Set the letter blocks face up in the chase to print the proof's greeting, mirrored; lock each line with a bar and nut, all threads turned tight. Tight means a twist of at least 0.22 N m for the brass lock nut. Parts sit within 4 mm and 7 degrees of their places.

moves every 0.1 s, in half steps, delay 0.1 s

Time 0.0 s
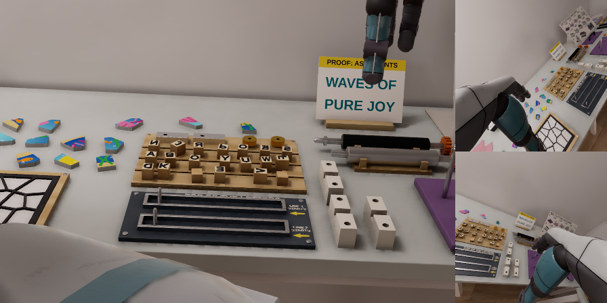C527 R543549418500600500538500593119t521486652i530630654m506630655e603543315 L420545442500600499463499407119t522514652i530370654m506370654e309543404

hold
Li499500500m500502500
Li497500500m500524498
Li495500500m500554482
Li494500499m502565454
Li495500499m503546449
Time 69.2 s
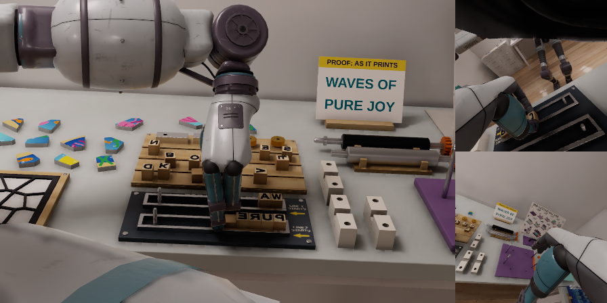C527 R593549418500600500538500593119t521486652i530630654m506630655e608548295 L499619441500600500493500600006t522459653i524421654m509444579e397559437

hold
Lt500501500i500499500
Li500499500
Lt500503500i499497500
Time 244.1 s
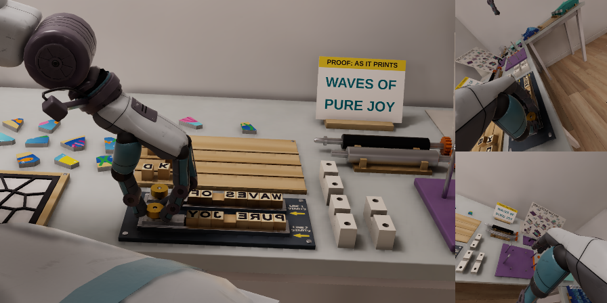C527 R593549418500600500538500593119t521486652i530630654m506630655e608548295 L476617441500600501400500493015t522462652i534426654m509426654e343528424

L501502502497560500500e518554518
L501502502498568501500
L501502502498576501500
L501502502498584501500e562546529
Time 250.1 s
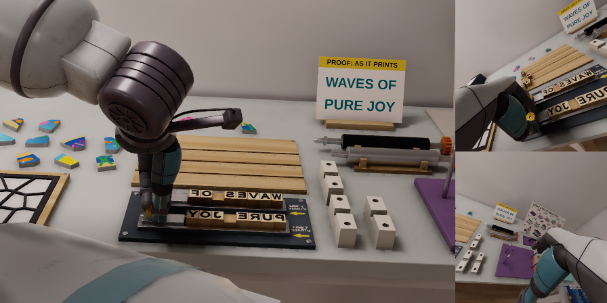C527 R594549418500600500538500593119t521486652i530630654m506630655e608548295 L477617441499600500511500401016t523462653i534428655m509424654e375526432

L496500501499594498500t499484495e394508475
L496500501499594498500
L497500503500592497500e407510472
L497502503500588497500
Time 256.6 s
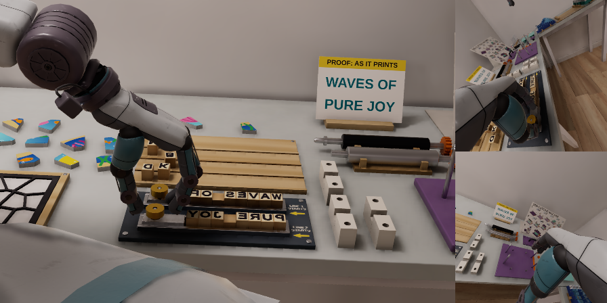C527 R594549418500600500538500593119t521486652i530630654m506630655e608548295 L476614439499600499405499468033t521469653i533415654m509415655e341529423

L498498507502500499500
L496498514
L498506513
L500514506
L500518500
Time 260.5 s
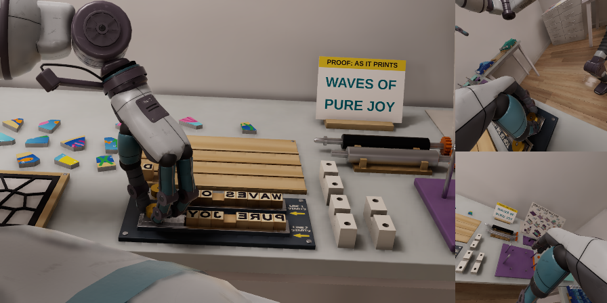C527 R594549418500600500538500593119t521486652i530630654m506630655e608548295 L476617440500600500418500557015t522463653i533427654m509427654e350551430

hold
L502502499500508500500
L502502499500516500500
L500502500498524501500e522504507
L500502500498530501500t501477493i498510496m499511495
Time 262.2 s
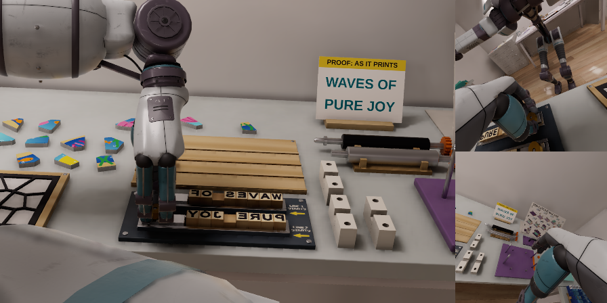C527 R593549418500600500538500593119t521486652i530630654m506630655e608548295 L476617440501600499483501599014t521462653i534428654m508428654e370554435

L502500499501536502500
L503500500501536502500
L503500500501534502500
L502500499501534502500e535494504
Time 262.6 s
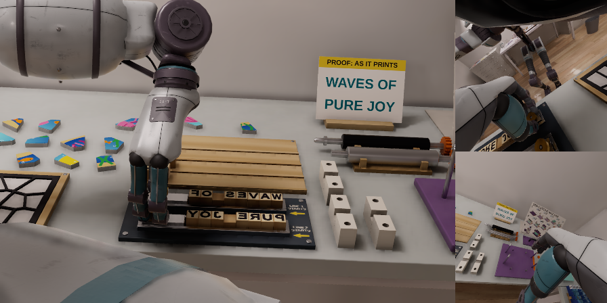C527 R594549418500600500538500593119t521486652i530630654m506630655e608548295 L476617440501600500505500600014t521462653i534428654m508428654e377554436

L502500499500528500500
L502500499500522500500
hold
hold
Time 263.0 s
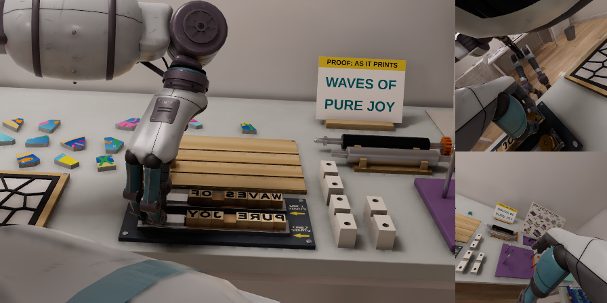C527 R594549418500600500538500593119t521486652i530630654m506630655e608548295 L476617440500600499526500597013t522462653i534428654m508428654e382553437

hold
L502500499500496500500t500486496i498507497m500506497
L502500499500490500500t500499500i500501500m500501500
L502500499500476500500t500501500i500499500m500499500
L502500499500460500500e465498496
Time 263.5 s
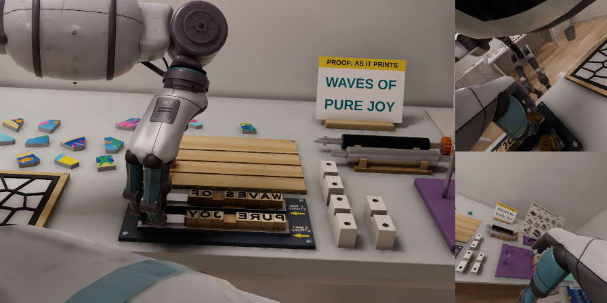C527 R594549418500600500538500593119t521486652i530630654m506630655e608548295 L476617440500600499523500597015t521463653i535427654m508427654e382554437

L500502500500436500500t500500499i500499500m500499500
L500500500500418500500i500499500m500498500e421498488
L498500501499408498500t501503500i500496500m500495500
L498498501500406497500t501505500i499490500m500491500e404494480
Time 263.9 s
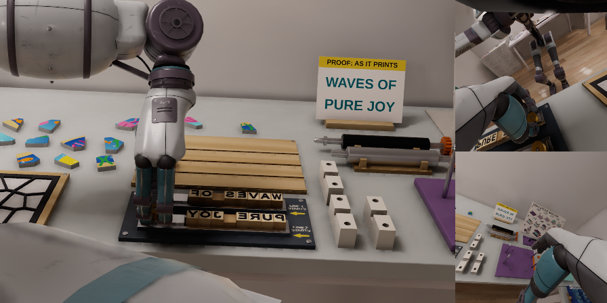C527 R594549418500600500538500593119t521486652i530630654m506630655e608548295 L476617440499600500490500600019t521466653i535425655m508426654e372554436

L497500500500406497500t501505500i499492500m501492499
L498500501500406497500t500502500m501495499e404482471
L500502503500406497500t500499500
L500500506502408496500t500497500m499504498e424466470
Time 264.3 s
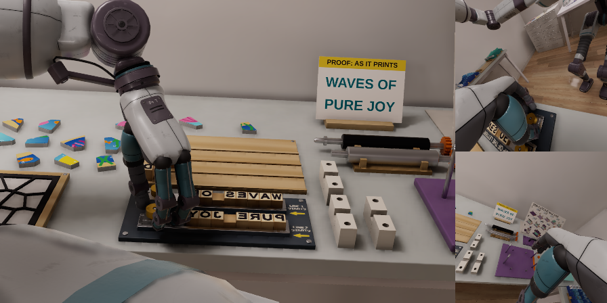C527 R593549418500600500538500593119t521486652i530630654m506630655e608548295 L476618440498600500426499567037t522471653i534416654m510411655e354552431

L499500508502414496500m498508498
L502500514502422496500m497512497e454454477
L503500521503426497500m494514497
L501500526506428498500m492516496
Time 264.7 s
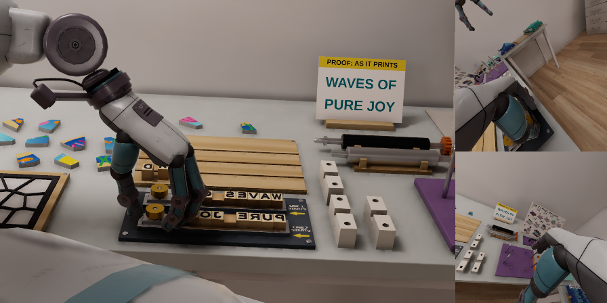C527 R593548417500600500538500593119t521486652i530630654m506630655e608548295 L476617437499600498401499517036t522468653i534416654m516406656e342544426

Re500498500 L498502531506428498500m490517495e482480489
Re500500500 L496502538507428499500m490519494e485514495
L492502543506422500500t500500501m490520494e492528499
L489500549507414502500m489521493e504518505
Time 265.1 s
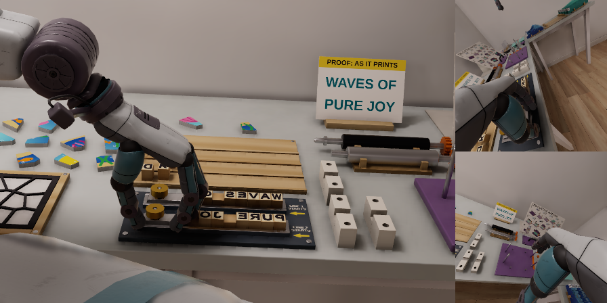C527 R594548416500600500538500593119t521486652i530630654m506630655e608547294 L478617434500600497403499475035t522468653i534416654m517409656e340541425

L487506546507408502500m492515495e520510511
L495506510504408502500m498508497e547504521
Re500500500 L500500497504406502500m501496502e566498528
L503498497504404502500m502489505
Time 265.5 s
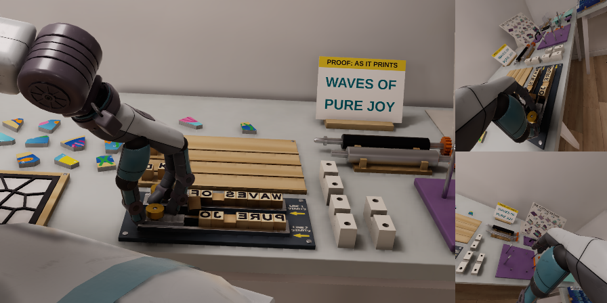C527 R593550419500600499537501593119t521486652i530630654m506630655e608548296 L475618441501600498427499432024t522468654i534417654m505429649e342544427

L503506500503404503500m502488505e599498536
L504500505503406503500m502491503
L501500502501406504500m502495501e616498527
L500500500501406504500t500497499e613486521
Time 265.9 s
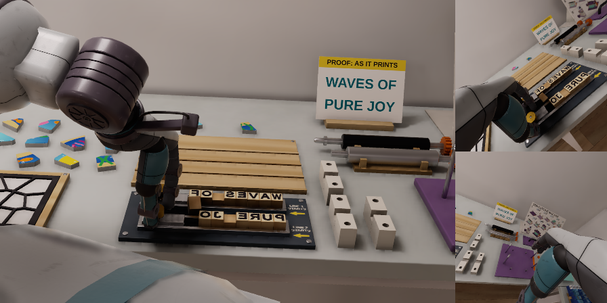C527 R594549418500600500538500593119t521486652i530630654m506630655e608548295 L476617441502600499492499400030t522468654i534416654m508418654e360544433

L502498499501406504500t500494499i500503500m501505499e620442511
Re500498500 L502500499500406506500i500504500m500506500e618408499
L501496502501418504500i500504500m500505500e602400489
L500498500500436503500t499497500i500504500m500500499e579418485
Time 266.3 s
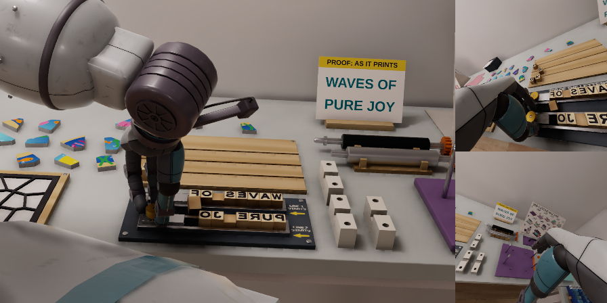C527 R593549418500600500538500593119t521486652i530630654m506630655e608547295 L476618440502600499555499416024t522463653i534419654m509418655e382535435

L499496498500456503500t500502500i500504500m500501499e551448488
L498496501500472503500i500505500m500499500
L498500501500486503500t501495499i499502499m500504499
Lt501484496i498506497m499508497
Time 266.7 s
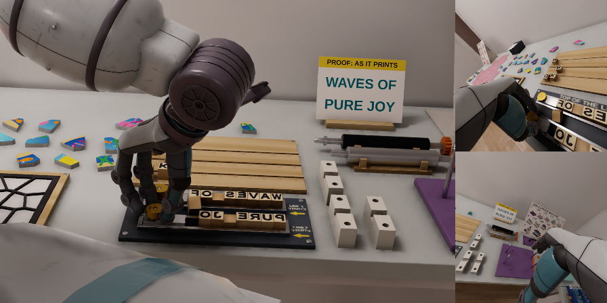C527 R594549418500600500538500593119t521486652i530630654m506630655e608547295 L476617440501600500579499439022t521463653i534422655m509419654e393524433

Lt502478494i498509497m499510496
Lt502483495i499508498m500506498
Lt503481494i499510497m500507498
L497500500500510500500t503478492i498512496m500508497e497490497
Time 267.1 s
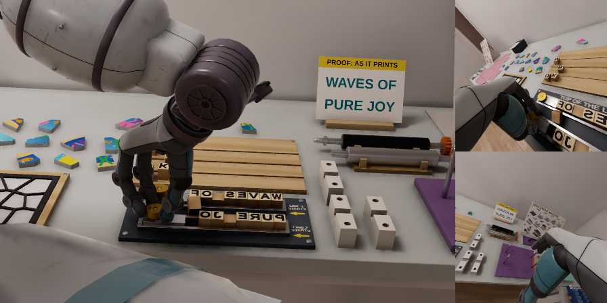C527 R594549418500600500538500593119t521486652i530630654m506630655e608547295 L476617440500600500581500442016t521460652i534423654m509423653e394524433

L498500501500528500500t503475491i498513495m499510496
L498500501500552500500
L497500503500574500500e445484494
L497500503500588500500i497511496
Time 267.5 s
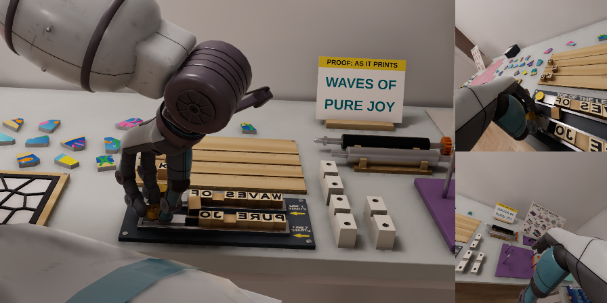C527 R594549418500600500538500593119t521486652i530630654m506630655e608547295 L476617440500600500570500428014t523459652i534425653m508424653e391522433

L497500503502592499500e411484489
L497500503500592497500
L497500503500592497500e396502484
L497500503500592500500
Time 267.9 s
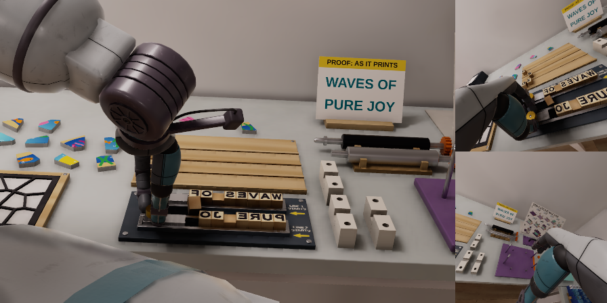C527 R594549418500600500538500593119t521486652i530630654m506630655e608548295 L476617440500600500515500401014t523459652i533425653m508425653e375519431

L500500503502594499500e384544484
L500500503500594497500t500476491
L498500504500594497500
L500500503500586497500e429510476
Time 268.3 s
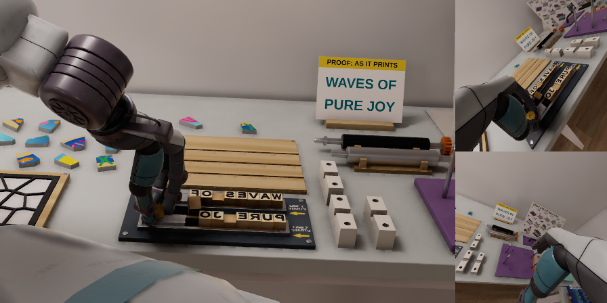C527 R593549418500600500538500593119t521486652i530630654m506630655e608548295 L476617440499600500453499412014t523459652i533425653m508425653e354525427

L500502503499578498500
L501502502499572498500t499476491
L503502503499566498500e485492492
L503502503500560497500
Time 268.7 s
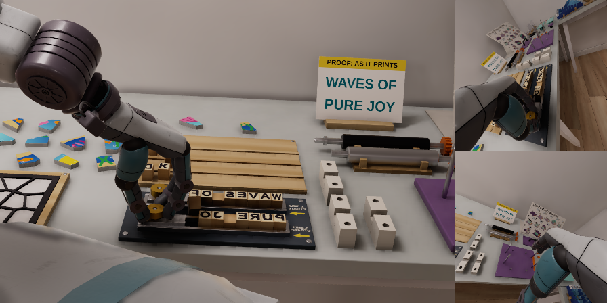C527 R593549418500600500538500593119t521486652i530630654m506630655e608547295 L476617440499600500413499451014t523459652i533425653m508425653e344526424

L504502502500556497500e494520502
L504502502499556498500
L504502502499558498500
L506502500500558500500
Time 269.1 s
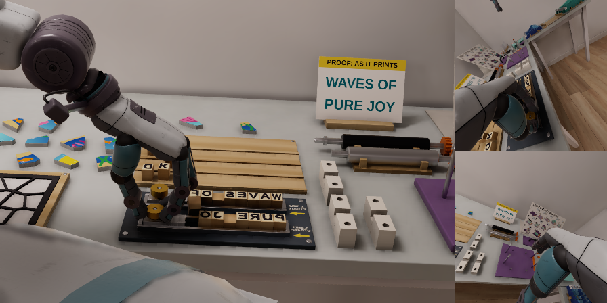C527 R593549418500600500538500593119t521486652i530630654m506630655e608547295 L475617440500600500401500484014t522459652i533425653m508425653e343529424

L504500499500562500500t499476491i499510497
L504500499500570500500e528552521
L504502499499578498500
L506500498500586500500e564542529
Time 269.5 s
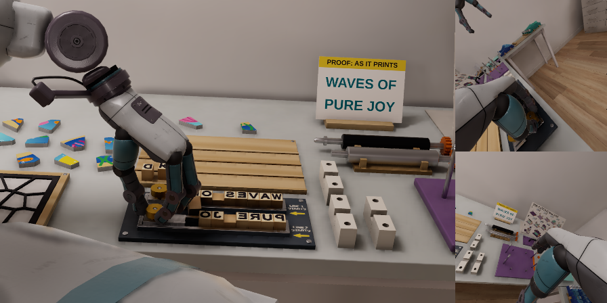C527 R593549418500600500538500593119t521486652i530630654m506630655e608547295 L475617440500600500405500531014t522460652i534425653m508425653e345539427

L506500498498590501500e579532530
L506500498498592501500e591520530
L506500495498594501500
L506500495501594502500e599510523
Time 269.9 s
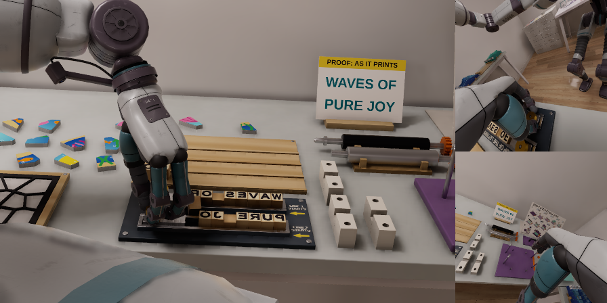C527 R593549418500600500538500593119t521486652i530630654m506630655e608547295 L475618441500600500440500580014t521460652i534426653m508425653e358546432

L505500496501594502500e601500519
L505498496501594502500
L503498495500588503500e587496510
L503498495500574503500
